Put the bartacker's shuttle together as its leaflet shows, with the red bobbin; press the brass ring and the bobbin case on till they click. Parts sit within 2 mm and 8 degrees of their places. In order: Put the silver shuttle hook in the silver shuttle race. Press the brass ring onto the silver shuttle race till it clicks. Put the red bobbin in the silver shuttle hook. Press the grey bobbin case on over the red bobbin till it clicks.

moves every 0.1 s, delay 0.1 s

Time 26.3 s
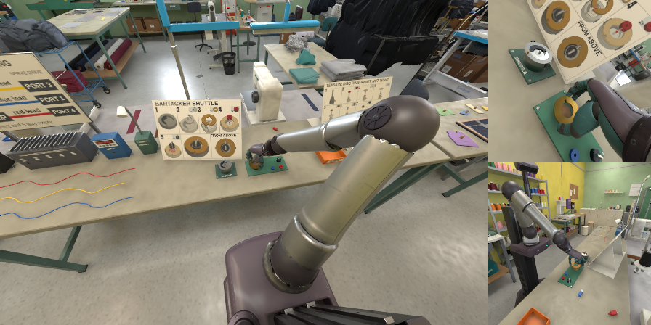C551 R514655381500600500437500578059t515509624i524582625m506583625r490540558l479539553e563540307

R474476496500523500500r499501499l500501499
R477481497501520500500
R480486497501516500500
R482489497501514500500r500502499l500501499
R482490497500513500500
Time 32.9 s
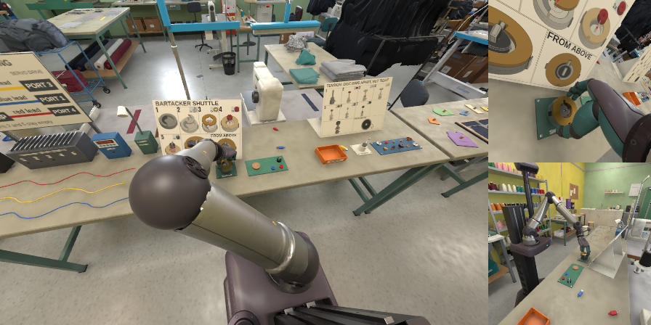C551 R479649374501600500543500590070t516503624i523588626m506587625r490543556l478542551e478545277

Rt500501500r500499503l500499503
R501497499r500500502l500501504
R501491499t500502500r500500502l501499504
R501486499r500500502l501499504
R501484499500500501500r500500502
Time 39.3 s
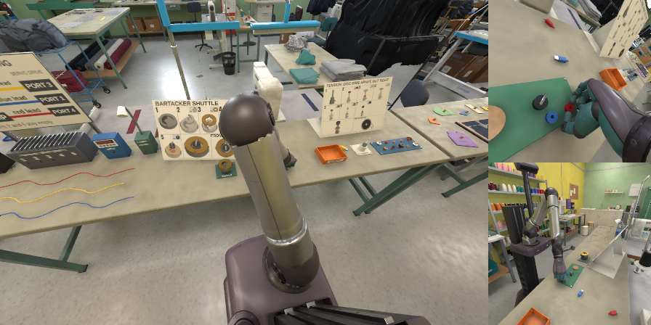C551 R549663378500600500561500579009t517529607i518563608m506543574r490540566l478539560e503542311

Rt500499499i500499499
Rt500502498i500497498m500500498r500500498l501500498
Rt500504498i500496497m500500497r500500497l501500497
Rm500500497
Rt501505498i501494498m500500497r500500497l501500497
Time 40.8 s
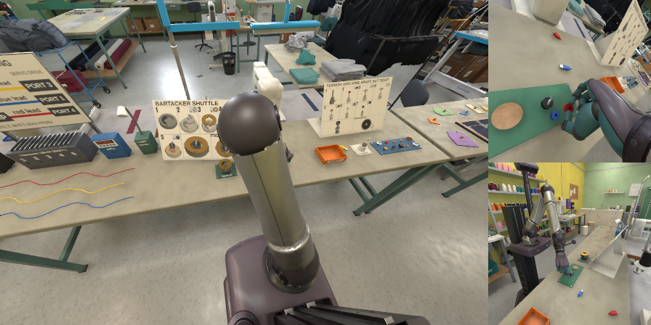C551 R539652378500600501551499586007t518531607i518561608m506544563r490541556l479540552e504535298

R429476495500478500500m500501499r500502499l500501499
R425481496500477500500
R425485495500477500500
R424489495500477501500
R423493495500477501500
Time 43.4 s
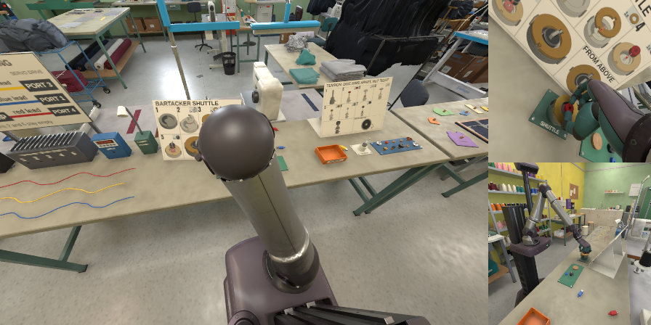C551 R478651374505600501479500598007t518531607i518561608m506545562r490543556l478541551e500534290

hold
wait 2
Rt500503498i501495498
Rt500501499i500499499
Rt500499500i500501500
Rt500496501i500503500
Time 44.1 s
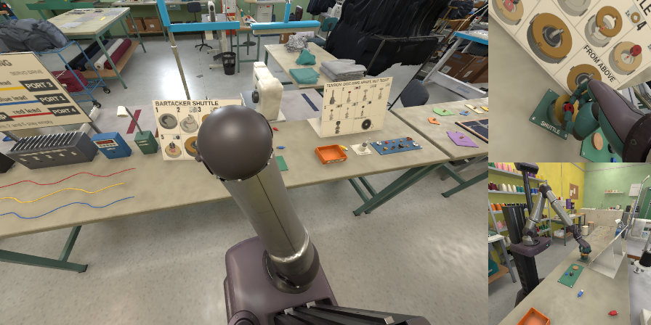C551 R478651374505600501479500598007t518531607i518561608m506545562r490543556l478541551e499534290

Rt500494502i499507500m500500501
Rt499495500m500499505r500499502l500499501
Rm500499506r500498506l500498505
Rm500500506r500498505l500499504
Rt500500499m500500506r500498504l501499506
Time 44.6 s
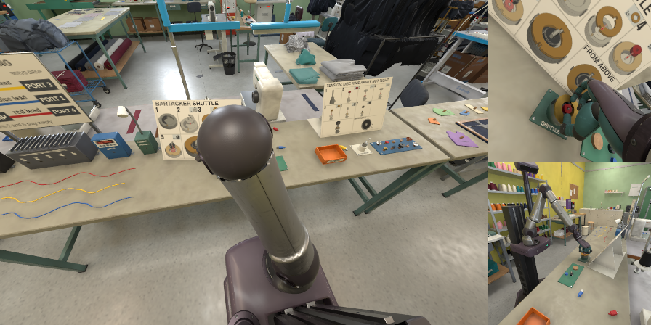C551 R478651374505600501479500598017t517525607i517569608m506544568r490541559l478540554e499534290

R501497499m500499505r500498504
R502492499500500501500m500499504l501499504
R502479499500500503500r500500502l500500502
R502470500499500505500r500501502l500500501
R502473500499500505500
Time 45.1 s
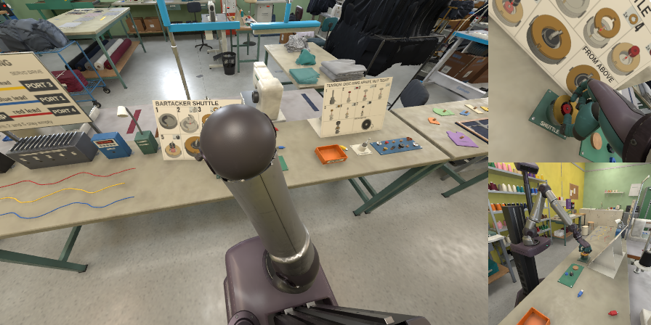C551 R478649374504600501479500598016t517525606i517569608m506543574r490539564l479539559e501533289

hold
hold
R501497499
hold
hold
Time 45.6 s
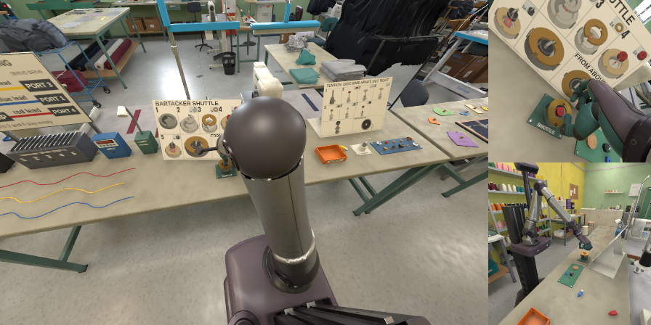C551 R478643374500600500479500598016t517525606i517569608m506543574r490540566l479539559e508530288

hold
Rt501498505i499504506
Rt501487515i498516515
Rt500474517i498529515
Rt500469511i500527508
Rt500477503i501516502
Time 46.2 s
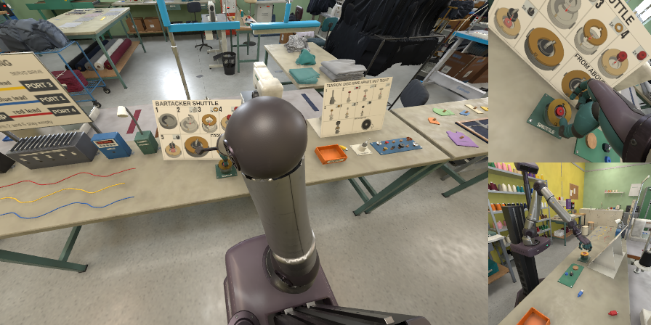C551 R478643374500600500479500598047t518506623i514593624m506543574r490540566l479539559e508530288

Rt498489499i501508499
Rt498495499i500504499
hold
hold
hold
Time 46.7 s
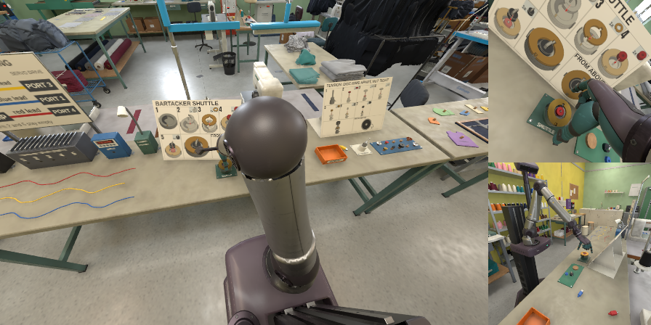C551 R478643374500600500479500598072t515488623i515606624m506543574r490540566l479539559e508530288

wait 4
R509494501500498500500t500504501i500492502
R518489502500495500500t500512501i500482502
R530487505500493500500t500513501
R538487506500491501500t500513500i500488500
R543489507500490501500t500512500i500489500e548495507
R546491508500489500500t499513500i499489500e546497506
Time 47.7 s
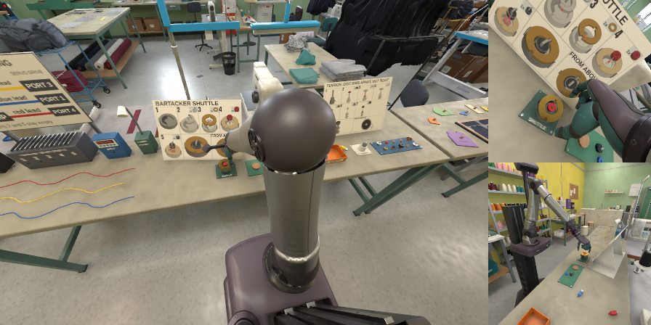C551 R485640376500600500473500596049t516502624i515587626m506543574r490540566l479539559e518528289

R547494508500489500500t500513500i500489500e542499505
R549496508500489500500t500511500i500488500e539500506
R556499509500488500500t500509500i500487500e539502507
R564501511501486500500t500509500i501487500e541504509
R571505512501485501500t500509500i500493500e545508513
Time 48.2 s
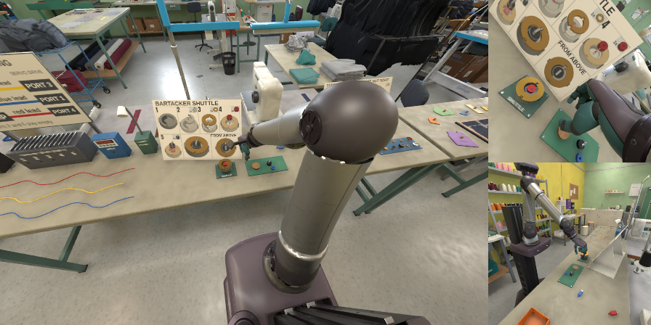C551 R503640382500600499460501592022t515519624i515569626m506543574r490540566l479539559e534529294

R573509513501484501500t500510500i501494500
R567515512501483501500t500500499i500496499
R557520510501483500500t500504499i501492498m500500499r500500499l500500499
R542523507501486500500t500504500i500499500m500500501r500500501l501500500
R527523504501489500500t500503501i500502501
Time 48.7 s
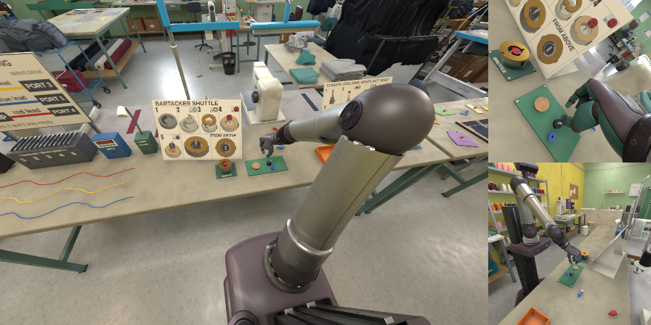C551 R530645387500600500440500580006t515529624i516556625m506543574r490540565l478539559e554535303

R514517501500493500500t500503501m500500501r500500501l500500501
R506509500500496500500t500503500
hold
R501501499
hold
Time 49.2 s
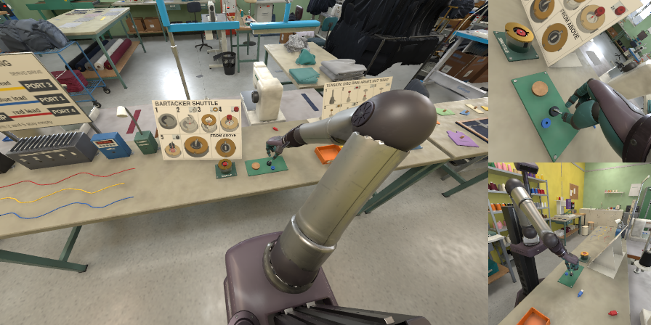C551 R535650388500600500433500575003t515534625i516559626m506543575r490540566l478539560e559538306

hold
hold
hold
hold
R499499498
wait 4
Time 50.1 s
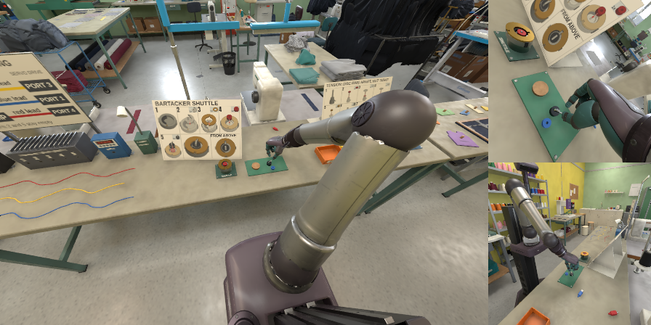C551 R535650388500600500433500575002t515534624i516559626m506543575r490540566l478539560e559538306

R500500499500499500500
R499502497500497500500
R497504496500495500500
R497505495500493500500
R496505495500493500500
R497505495500493500500
R496505496500493500500
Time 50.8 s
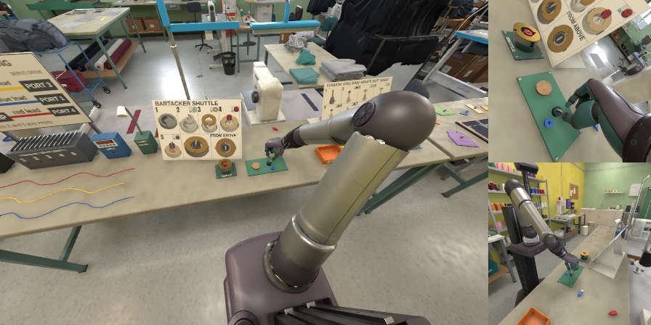C551 R534652387500600500429500570002t515534624i516559626m506543575r490540566l478539560e560539307

R497506496501493500500
R497506497
R499507497
R499507498500499500500
R500507499
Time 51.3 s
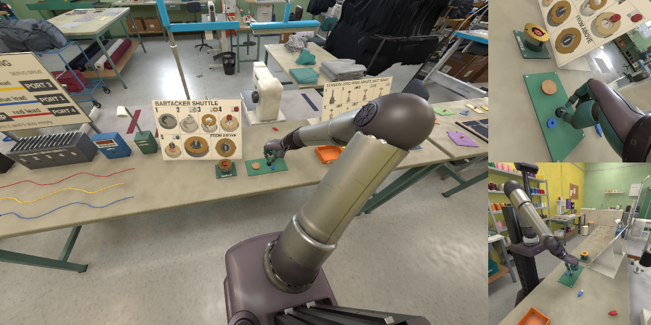C551 R533654386500600500424500564002t515534624i516559626m506543575r490540566l478539560e563540308

R500507499
R500506499
hold
hold
hold
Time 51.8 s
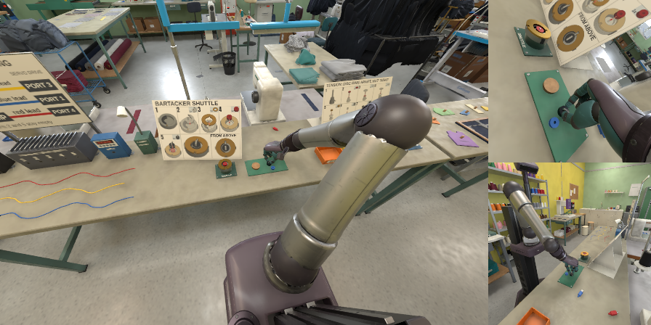C551 R533657386500600500423500564002t515534624i516559626m506543575r490540566l478539560e564542310

hold
Rt499505500i500494500
hold
Rt500505500i501493499
hold
Rt501506498i501493498m500500499r500500499l500500499
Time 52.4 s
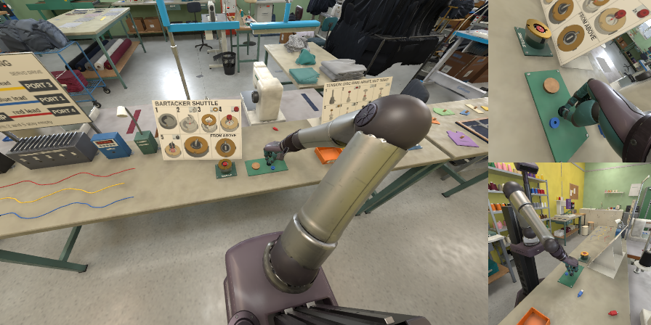C551 R533657386500600500423500564000t515538625i516555626m506543575r490540566l478539560e564542310

Rt501511496i502488496m500500497r500500497l501500497
Rt502515494i503484494
Rm500500497r500500497l501501497
Ri502484494m500500497r500500497l501500497
Rm500500497r500500497l500500498
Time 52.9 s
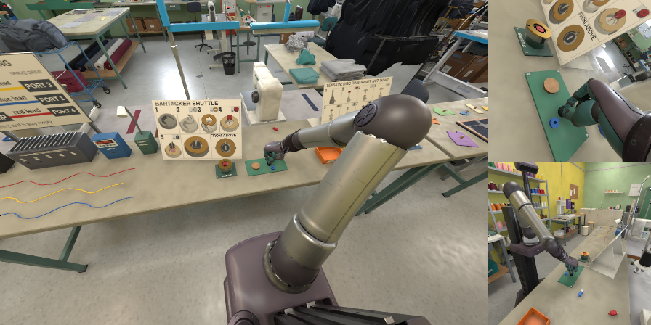C551 R533657386500600500423500564000t515539624i518554626m506544572r490540563l479539557e564542310

Rm500500497r500500497l500500498
hold
Rt503515495i502485494m500500497r500501497l500501498
R500499499
R499494499m500500497l500501498
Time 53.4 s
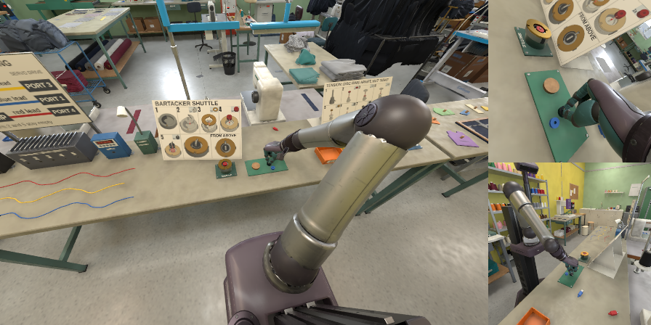C551 R533657386500600500423500564000t515539624i517553626m506544566r491541558l479540553e564542310

R498488499500499500500m500500497r499501498
R492480497501496499500
R485473496502492499500
R469467493504486499500m500501499r500502499l500501499
R454464490505481498500
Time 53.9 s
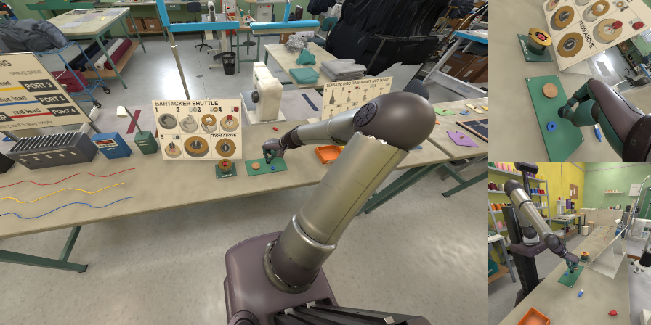C551 R530651385500600501420500560000t515539624i517553626m506544563r490541556l478541552e561539308

R441467487505478498500
R433471485506476498500
R430478484506476499500
R428483483507476500500
R427489483506476500500
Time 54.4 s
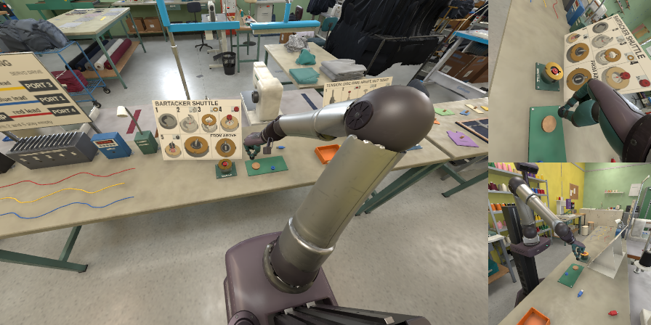C551 R507640381501600509406498534000t515539624i517553626m506545563r490543556l478542551e553535303

R428494484507475501500
R438500486507475501500
R451505488506476502500
R467509491505480502500t504515495
R479510494504484502500e502510520
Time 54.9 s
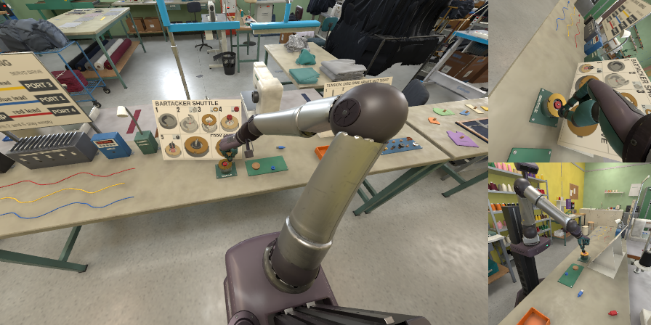C551 R482639376496598517400496502000t515539624i517553626m506545563r490543556l478542551e550536308

R489508496503490501500
R495505498502494501500
hold
hold
hold
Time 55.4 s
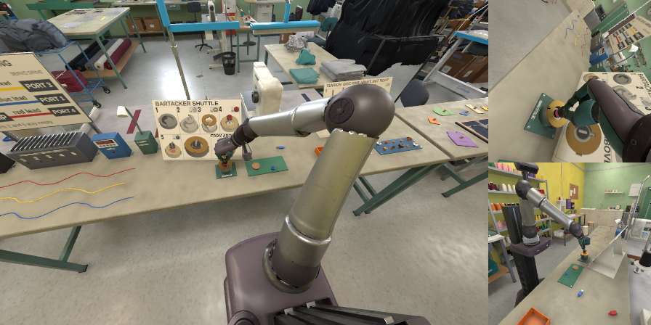C551 R478640372493598520401495490000t515539624i517553626m506545563r490543556l478542551e551537311

hold
R501500499
R500503498501498499500
R500505498501497499500
R500507498502496498500
R500507498502496499500
R500507498502496499500
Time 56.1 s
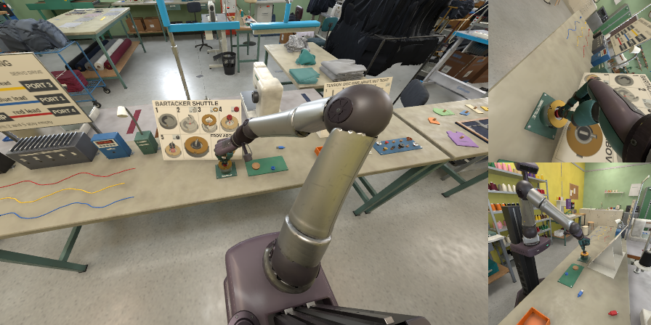C551 R478641372493598521401496487000t515539624i517553626m506545563r490543556l478542551e551538312

R500506498
R500505499
R500503501
R500502502499500500500
R500501504496500499500t505515494i502486494
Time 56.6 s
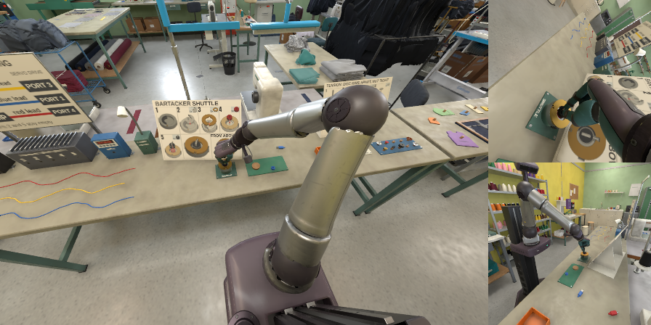C551 R477644372493597522401497483000t515539624i517553626m506545563r490543556l478542551e551539314

R501501504493500498500
R501501503492500498500
R501501501492500498500
R500501500494500499500
R500501500495500499500
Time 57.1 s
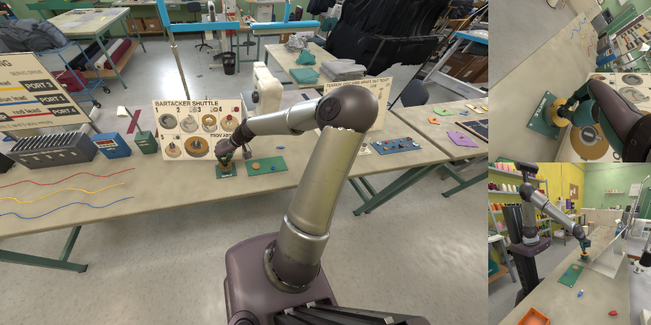C551 R478645373495599513401498484000t517539624i518554626m506545563r490543556l478542551e549541317

R500501501494500499500
R500501501492500498500
R500501501
hold
R500501499
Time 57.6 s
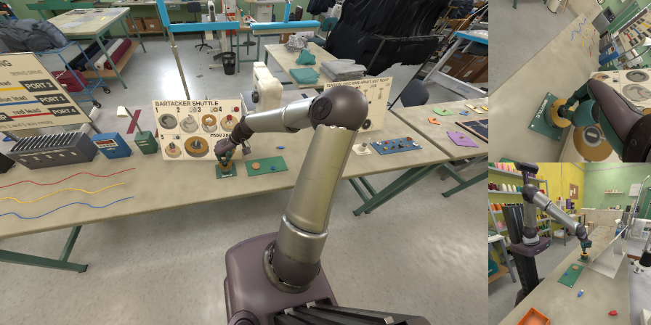C551 R477645373497600505401498484000t517540624i518554626m506545563r490543556l478542551e547542320

hold
hold
R500501500497499500500
R500501501495500499500
R500501501495503499500
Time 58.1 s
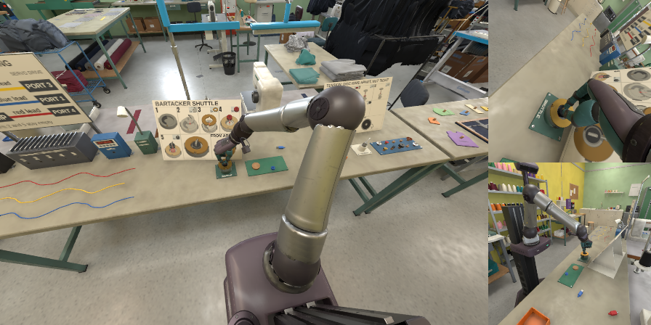C551 R477645373498600504401498484000t516540624i518554626m506545563r490543556l478542551e546543321

R500501500497506500500
R501501499499508500500
R501500499
R501499499500498500500
R501499499500489501500
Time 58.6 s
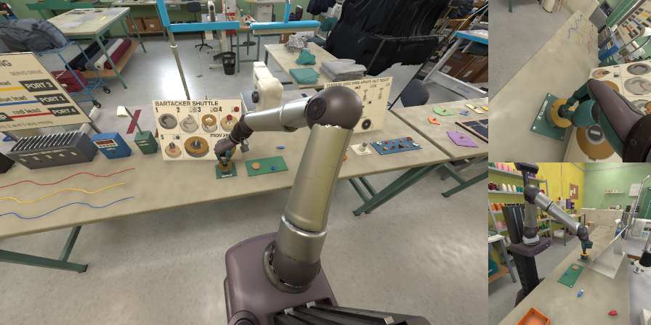C551 R477646373498600500401498490000t517540624i518554626m506545563r490543556l478542551e546543321

R500499499500484501500
R500500499500485501500
R501500499500494500500
R501501499500503500500
R501501499501507500500
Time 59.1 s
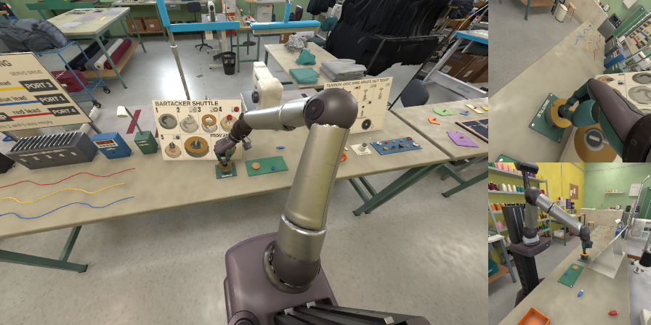C551 R477646373498600499403498476000t518539624i518554626m506545563r490543556l478542551e546545324

R501502498502507500500
R501503498503504500500
R501503498503502501500
R500504498503501501500
R500505498
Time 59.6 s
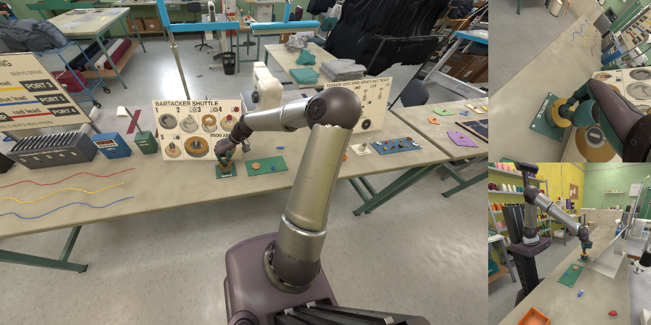C551 R477646374498600502402498483000t517539624i518554626m506545563r490543556l478542551e546544322

R500504497501500500500
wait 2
R500502498
R500500498
R500498498
hold
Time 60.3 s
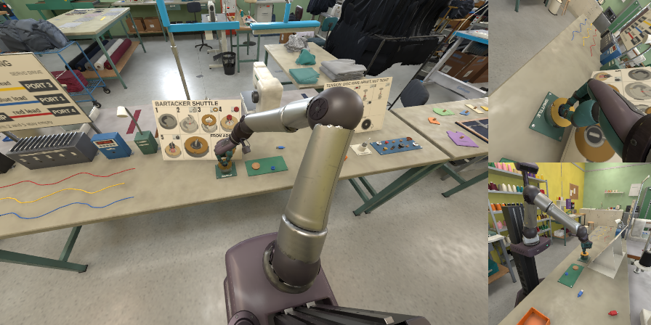C551 R477646374497600504401498483000t517539624i518553626m506545563r490543556l478542551e547544322

hold
R500498498
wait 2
Rt501507498i500492497
Rt500501500i500499500
Rt500498500i500502500
Rt501497500i501504500
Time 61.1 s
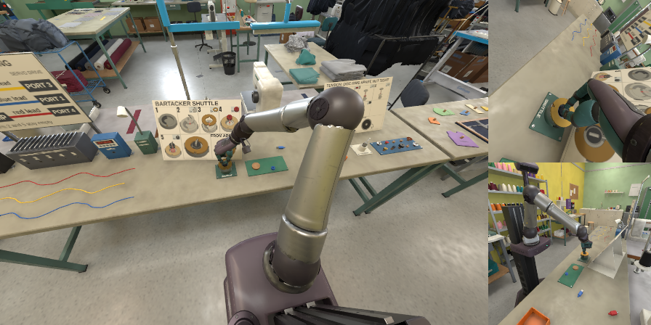C551 R477646373497600504401498483000t516537625i518554626m506545563r490543556l478542551e547543321

Rt500495499i499508499m500499503r500499502l500499501
Rt499494500m500499506r500497503l501497503
Rt499496500i498504500m500500507r500498506l500499504
Rt499500500r500499504l500499503
R501498499m500500502l501499505
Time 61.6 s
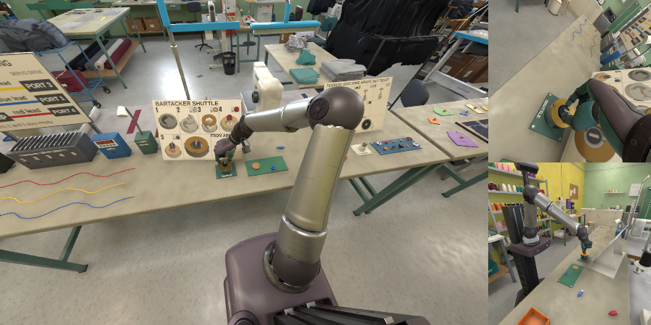C551 R477646373497600503401498483007t516531624i516562625m506544569r490540560l478540554e547543321

R501496499m500500502r500500502
R501488499i499500500m500500502l501500504
R501478499m500500502r500500502l500500502
R502467496m500500502r500500502
R505458490499500499500m500500502r500500502
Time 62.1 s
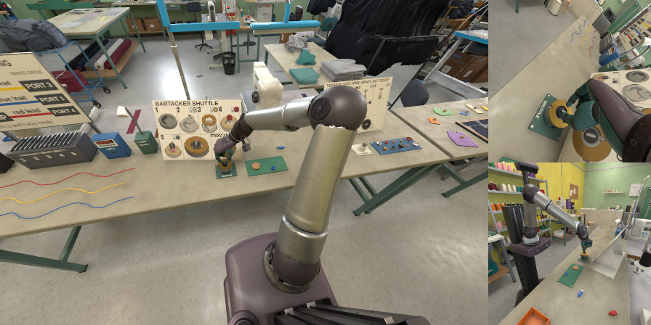C551 R477642373497600503402498483006t515532624i515562626m507544572r490541564l479539559e547542320

R508454483497500498500r500500502
R510452480497500497500
R509460481497500498500
R506474487m500500501
R503487493
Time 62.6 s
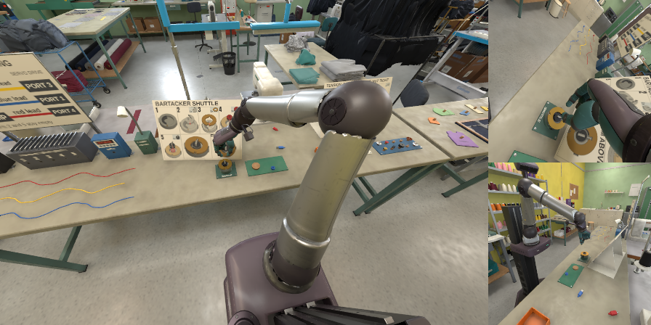C551 R480625367500600501401500483006t515532624i515562626m507544574r490540566l479539559e546534308

hold
hold
hold
hold
hold
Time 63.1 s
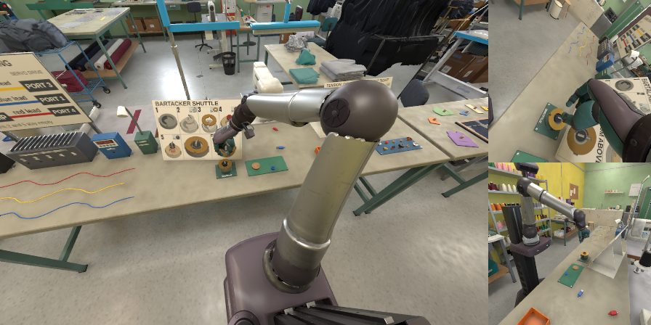C551 R480623366500600500401500483006t515532624i515562626m507544574r490540566l479539559e545533305

hold
hold
hold
hold
hold
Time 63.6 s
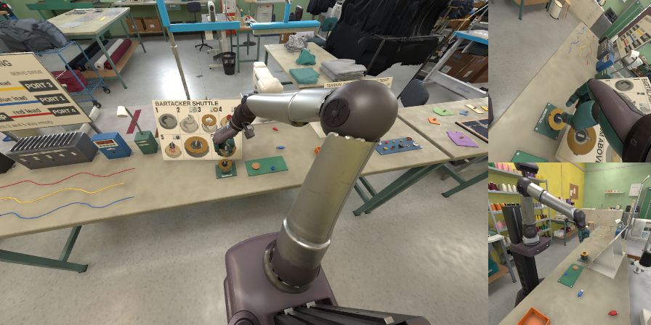C551 R480623366500600500401500483006t515532624i515562626m507544574r490540566l479539559e545533305

done
